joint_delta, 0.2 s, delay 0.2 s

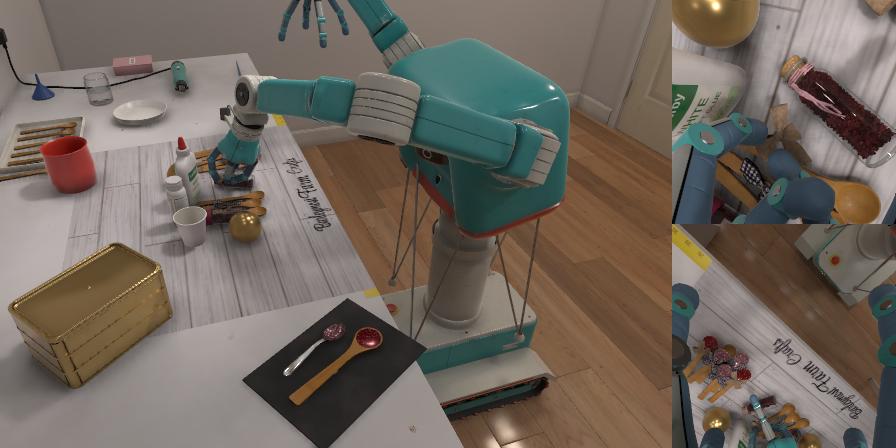R joints 155 69 -91 102 141 -104 -21, 352 -180 269, 0 0 -100, 0 100 0, 126, tips 0 -73 123, 72 0 123, 0 72 123, -72 0 123. L joints 127 37 -100 82 -76 58 -48, 595 4 40, 35 -20 -91, -49 -87 1, 72, tips 0 103 102, 23 0 124, 0 17 79, 4 0 115. Torso joints 167. Camera 656 960 599, -24 -78 -58, -95 30 0

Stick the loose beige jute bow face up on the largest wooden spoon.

L513516508512509515497501t500500500i499500500m500500500r498500500
